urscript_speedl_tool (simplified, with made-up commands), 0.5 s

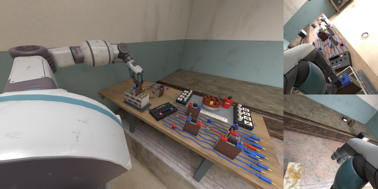R 678 138 -72, 0 100 0, 94 0 33, 119, tips 21 -14 152, 30 130 154, 6 130 155. L -27 306 664, 14 99 8, -79 6 61, 2, tips 21 -45 152, 33 -69 154, 9 -67 154. Base. Head 70 31. Camera 497, 0 52 86, 100 0 0

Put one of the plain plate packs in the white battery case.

right: speedl(in_tool([0.000, 0.000, 0.000, 0.00, 0.00, 0.00]), a=5)
right: rq_move(0)
right: set_thumb([0.000, 0.000, 0.000])
right: set_index([0.000, 0.000, 0.000])
right: set_middle([0.000, 0.000, 0.000])
left: speedl(in_tool([0.013, 0.007, 0.105, 0.00, 0.01, 0.00]), a=5)
left: rq_move(255)
left: set_thumb([0.000, 0.000, 0.000])
left: set_index([0.000, 0.000, 0.000])
left: set_middle([0.000, 0.000, 0.000])
set_base([0.000, 0.000, 0.000])
set_head([0.00, 0.00])
